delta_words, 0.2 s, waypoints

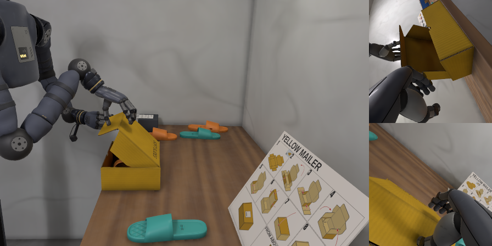R -219 307 1063, 12 99 1, 99 -12 8, 64, tips 15 7 124, 21 86 125, 4 87 125, -12 87 121, -27 89 109. L -286 399 1294, 95 16 26, -29 16 94, 26, tips 15 -26 124, 21 -67 125, 4 -67 125, -13 -67 121, -28 -70 109. Base. Camera 529, 1 28 96, 100 -4 0

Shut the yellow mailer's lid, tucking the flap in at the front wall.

R right 4 down 4 tipnear 1 tipleft 5 close 1t500500500i500499501r500499500l499500499 L right 8 up 8 away 12 tipright 1 open 1t500500500i501500500m500500500r500501500l500500500 B500500500
